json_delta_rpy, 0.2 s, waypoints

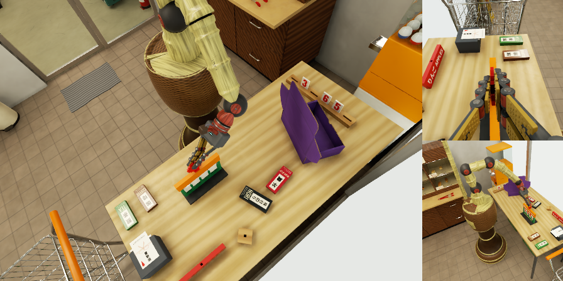R 348 -465 1044, -31 -72 -62, -92 39 0, 5. Base. Camera 669 -669 1870, -33 34 -88, 87 48 -14

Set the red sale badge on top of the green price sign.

{"arm": {"position": {"x": 0.0, "y": 0.7, "z": 0.1}, "rotation": {"roll": -0.1, "pitch": 0.0, "yaw": 0.0}, "grip": 0.34}}
